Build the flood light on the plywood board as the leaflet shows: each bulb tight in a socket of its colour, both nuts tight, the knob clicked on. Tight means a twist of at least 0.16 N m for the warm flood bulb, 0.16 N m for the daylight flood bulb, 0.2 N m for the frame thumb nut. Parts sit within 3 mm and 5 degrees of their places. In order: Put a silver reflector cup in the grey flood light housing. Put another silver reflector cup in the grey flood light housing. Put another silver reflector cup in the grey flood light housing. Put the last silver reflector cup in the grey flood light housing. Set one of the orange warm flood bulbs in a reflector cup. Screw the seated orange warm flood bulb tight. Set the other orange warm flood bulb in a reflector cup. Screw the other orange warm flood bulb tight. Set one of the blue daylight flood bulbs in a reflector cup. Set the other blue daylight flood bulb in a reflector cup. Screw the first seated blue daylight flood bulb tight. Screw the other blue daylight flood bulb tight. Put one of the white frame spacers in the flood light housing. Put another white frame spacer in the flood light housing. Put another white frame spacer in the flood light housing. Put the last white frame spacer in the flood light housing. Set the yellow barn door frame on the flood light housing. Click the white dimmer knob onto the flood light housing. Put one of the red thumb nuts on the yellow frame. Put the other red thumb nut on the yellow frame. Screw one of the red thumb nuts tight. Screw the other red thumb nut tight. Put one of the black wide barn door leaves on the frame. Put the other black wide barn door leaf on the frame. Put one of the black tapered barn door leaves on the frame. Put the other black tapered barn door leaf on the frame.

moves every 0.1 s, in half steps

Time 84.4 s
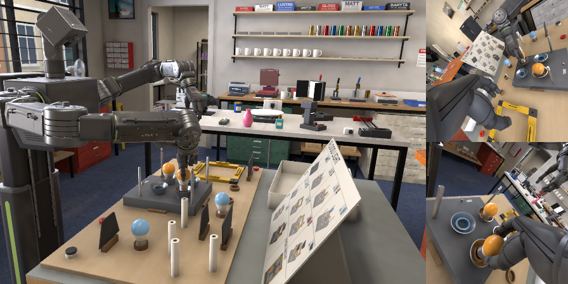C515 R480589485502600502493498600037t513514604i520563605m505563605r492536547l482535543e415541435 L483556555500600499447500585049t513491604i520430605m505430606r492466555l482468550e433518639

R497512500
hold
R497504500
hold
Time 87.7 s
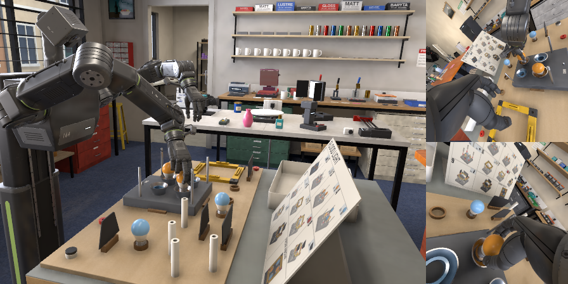C515 R480591485499600498546499411040t515512605i520564605m506564605r492536547l482535543e422507463 L483556555500600499447501585049t513491604i520430605m505430606r492466555l482468550e433518639

R496498502503378500500t499498500i500502500m500502500e456524380
R496496502503374500500t500497500i500503500m500503500e448556359
R499496501503372500500t500498500
R499496499501372499500t500499500
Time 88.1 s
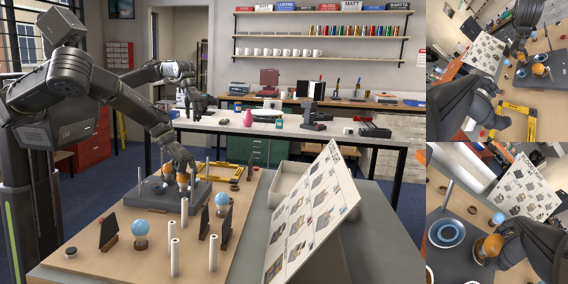C515 R480591485499600498593500462046t514509605i520567605m506567605r492536547l482535543e414512443 L483556554500600499447501585049t513491604i520430605m505430606r492466555l482468550e433518639

R499496499503374497500m500501500r500500501l500500501e443548409
R496496499504378498500t499501500r500498503l500498502
R497496497504384498500r500499502l500499502
R500494497504388498500
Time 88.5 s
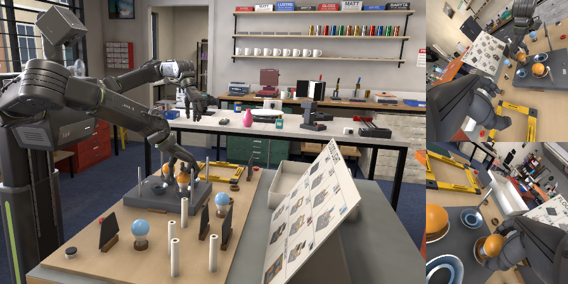C515 R479591485499600498595502532046t514510605i521568605m505568605r492535549l482534545e406518431 L483556555500600499447501585049t513491604i520430605m505430606r492466555l482468550e433518639

R503494500503392497500r500500502l500500501
R503494500504390498500l500500501
R500496500504384498500r500500503l500500502
R499496499504378501500t499500500e539584523
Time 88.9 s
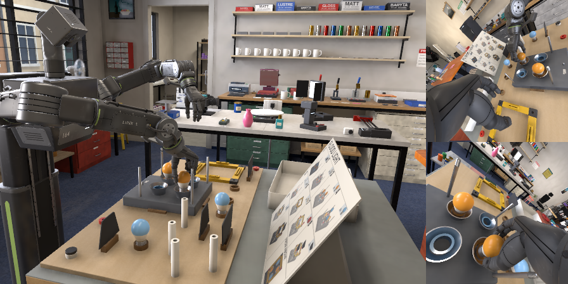C515 R480591485500600498564502576046t514510605i521568605m505568605r492535551l481534546e407530427 L483556555500600499447501585049t513491604i520430605m505430606r492466555l482468550e433518639

R497496500504374501500
R497496503504388501500i499500500r500500502l500500501
R496496504504424501500r500499503l501499503
hold
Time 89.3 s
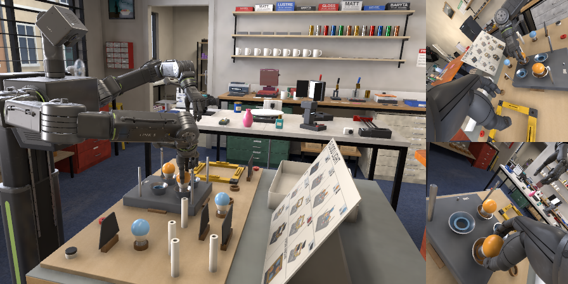C515 R480590485500600500498500600046t513510605i520568605m505568605r492535554l481534548e415539435 L483556555500600499447500585049t513491604i520430605m505430606r492466555l482468550e433518639

Rl501499502
hold
hold
Rt500502500i500498500m500498500
